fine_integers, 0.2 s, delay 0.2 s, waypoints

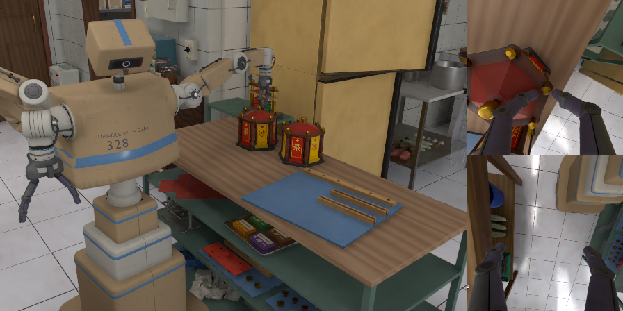R 290 -372 190, 0 0 -100, 0 100 0, 126, tips 0 -74 146, 0 74 147. L -58 814 171, 0 0 -100, -33 94 0, 21, tips 0 19 146, 0 -19 146. Base. Camera 1402 -757 790, -67 63 -38, 68 73 1
28958,-37204,18951,-2,-31396,12,12610,0,-7439,14612,0,7365,14673,-5815,81425,17101,5306,-30957,9,2125,0,1920,14565,0,-1865,14635,0,0,0

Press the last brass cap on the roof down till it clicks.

28978,-37274,18924,0,-31405,-9,12610,0,-7436,14613,0,7360,14675,-5935,81460,17951,5443,-30948,18,2226,0,1980,14650,0,-1852,14655,-108,4,0
